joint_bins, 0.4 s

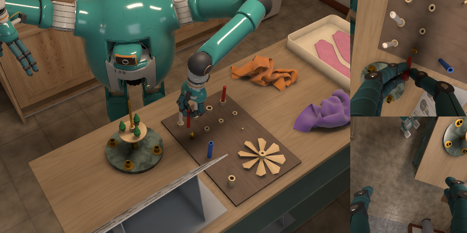R joints 135 96 -81 104 124 -115 -6, 351 -344 370, 0 0 -100, 64 77 0, 126, tips 0 -75 146, 12 74 147, -12 74 147. L joints 127 71 -106 106 -60 75 97, 442 193 163, -8 -8 -99, 69 71 -12, 1, tips 0 9 145, 12 -8 147, -12 -10 147. Torso joints 459. Base. Camera 1303 39 1115, -66 8 -74, 12 99 0

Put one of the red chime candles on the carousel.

128 128 128 128 128 128 128 255 128 128 128 128 128 128 128 128 128 121 73 136 68 139 131 142 0 128 128 127 128 128 128 128 128 128 128 128 128 128
